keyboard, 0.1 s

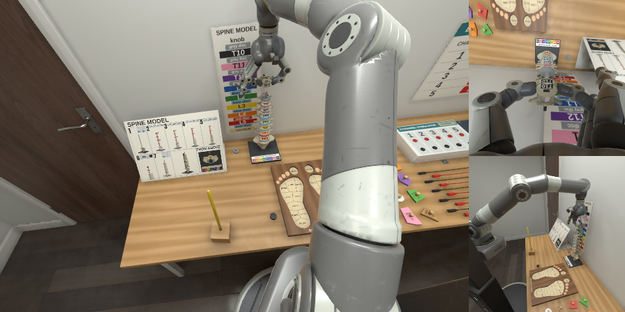R 84 463 721, 0 100 0, -99 0 -11, 32, tips 0 -29 158, 30 98 175, 0 26 159, -30 103 173. Base. Camera 858, -6 77 63, 100 8 0

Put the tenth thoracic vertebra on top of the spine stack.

> f6 x15
